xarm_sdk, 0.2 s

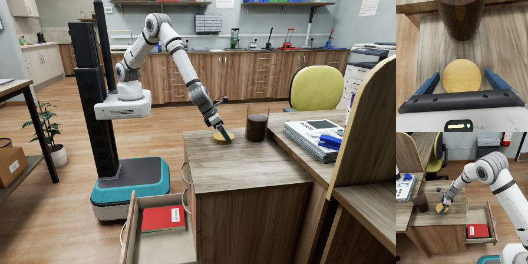R 533 -452 509, 54 2 -84, 1 -100 -2, 110. Camera 272 -1392 955, 13 90 -41, 99 -15 -1
arm.set_servo_cartesian([532.5, -452.1, 509.3, -178.9, -32.7, 0.0])
arm.set_gripper_position(850)

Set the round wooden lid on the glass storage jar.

arm.set_servo_cartesian([532.5, -452.1, 498.9, -179.0, -32.7, 0.1])
